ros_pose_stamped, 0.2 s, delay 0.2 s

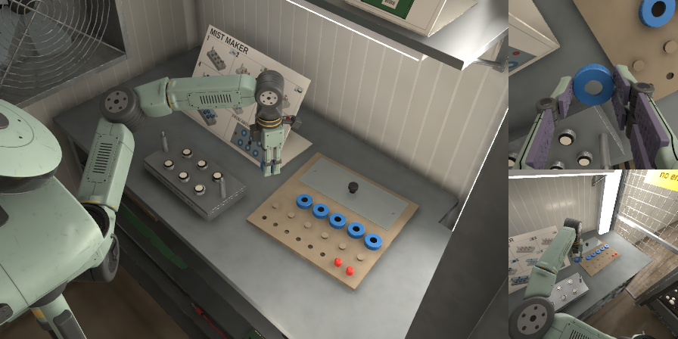R 744 -51 112, 1 0 -100, -47 -88 0, 42. Camera 33 -721 1074, 49 50 -71, 71 -70 0
pose: {position: {x: 0.7445, y: -0.0512, z: 0.1117}, orientation: {x: -0.971, y: 0.240, z: -0.004, w: 0.000}}
gripper: {position: 0.0422}

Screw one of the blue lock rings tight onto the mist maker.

pose: {position: {x: 0.7161, y: 0.0210, z: 0.1248}, orientation: {x: -0.984, y: -0.177, z: -0.001, w: -0.001}}
gripper: {position: 0.0366}
